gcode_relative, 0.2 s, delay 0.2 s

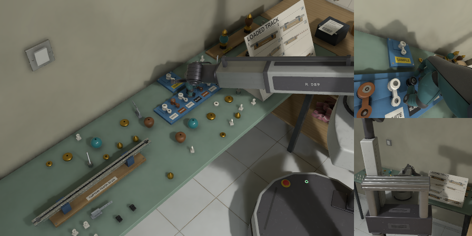R 717 -87 24, -1 -1 -100, 42 -91 0, 12, tips 17 25 104, 17 70 105, 7 35 83, -8 30 76, -18 31 67. Base. Camera 292 1058 1203, 26 -62 -74, -92 -39 0

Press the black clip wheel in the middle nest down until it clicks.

G91 G1 X-0.9 Y0.2 Z4.2 A0.0 B0.0 C0.0 S11.9
